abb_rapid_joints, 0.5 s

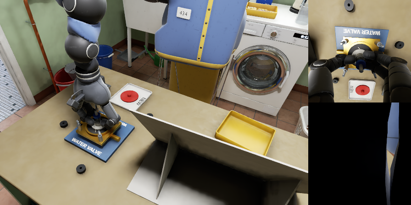R joints 121 31 -123 111 -66 19 -97, 724 -156 59, 0 0 -100, -13 -99 0, 15, tips 0 -21 158, 15 17 160, -15 17 160. Torso joints 580. Camera 1090 161 552, -71 -25 -66, -36 93 3
MoveAbsJ [121.2,31.3,-123.0,110.8,-66.3,19.2,-96.7], vmax, fine, tool0;
g_MoveTo 15.3;
Set_thumb [0.0,-20.9,157.8];
Set_index [15.2,17.1,160.3];
Set_middle [-15.2,16.6,160.2];
Set_torso [579.8];

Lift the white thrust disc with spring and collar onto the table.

MoveAbsJ [124.3,31.5,-121.5,109.6,-69.0,23.0,-98.2], vmax, fine, tool0;
g_MoveTo 0.7;
Set_thumb [0.0,-16.5,156.1];
Set_index [15.2,12.7,158.5];
Set_middle [-15.2,12.5,158.4];
